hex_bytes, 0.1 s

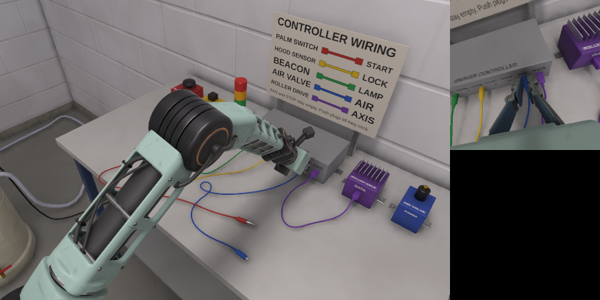R 242 698 743, 44 73 51, 75 0 -66, 12. Base. Camera 755, 0 65 76, 100 0 0

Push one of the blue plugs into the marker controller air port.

804800802800800800FFF800800800
